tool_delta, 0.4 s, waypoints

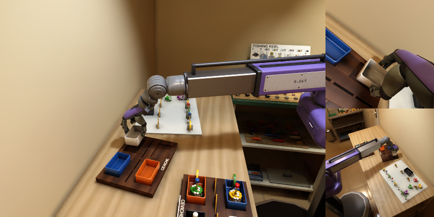R -110 521 793, 9 100 2, -95 8 31, 51, tips 15 14 122, 23 80 123, 6 80 123, -8 28 64, -17 31 56. Base. Camera 599, 0 46 89, 100 -1 0

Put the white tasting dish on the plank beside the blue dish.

R509503515500500501485t501522495i499489499m501489497r500500499l501500501 B500500500
